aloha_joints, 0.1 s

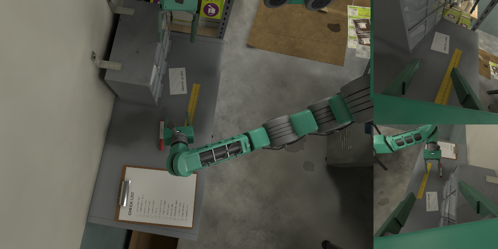R joints -14 37 48 38 96 -133 147, 570 87 1397, -4 72 -69, 91 32 28, 104. L joints 27 8 43 49 109 -135 142, 540 294 1168, 21 -81 -54, -97 -25 0, 74. Torso joints 517. Base. Camera 470 515 2102, 3 -20 -98, -99 -16 1
[0.478, 0.148, 0.753, 0.850, 1.903, -2.358, 2.484, 0.71, -0.249, 0.643, 0.834, 0.663, 1.680, -2.313, 2.569, 1.00, 0.517, 0.000, 0.000, 0.000]

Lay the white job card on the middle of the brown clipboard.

[0.413, 0.091, 0.759, 0.906, 1.841, -2.268, 2.463, 0.88, -0.249, 0.643, 0.835, 0.663, 1.680, -2.313, 2.569, 1.00, 0.517, 0.000, 0.000, 0.000]
